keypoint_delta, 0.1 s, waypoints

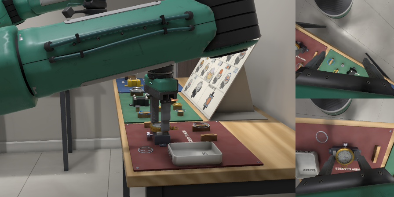R 32 282 923, 0 100 0, -34 0 94, 62. L -154 146 1119, 0 100 0, -49 0 87, 110. Camera 329, 0 23 97, 100 0 0

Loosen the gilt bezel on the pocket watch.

R501499500488501497508501503 L500500499501499501501500501
